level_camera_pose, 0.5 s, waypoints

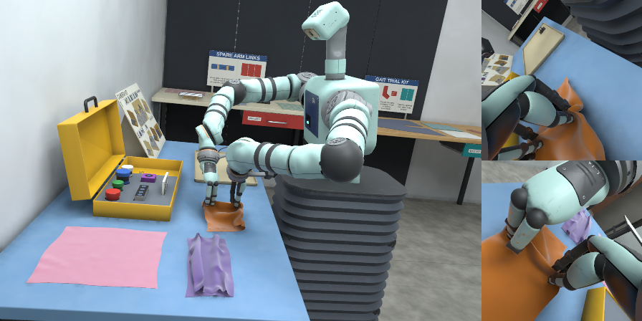R -41 447 1092, 0 100 0, 13 0 -99, 0, tips 13 30 105, 19 43 106, 3 42 106. L 35 446 1102, 0 100 0, 13 0 -99, 0, tips 12 -32 105, 18 -43 106, 3 -42 105. Base. Camera 488, 3 28 96, 99 -11 0
R490612523500600500513500401000t500500500i500500500m500500500 L509612525500600500513500401000t500500500i500500500m500500500 B500500500

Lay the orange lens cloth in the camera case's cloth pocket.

R490584523500600500513500401000t501518494i498489496m501494497 L508583525500600501513501401000t503482493i498510496m501504498
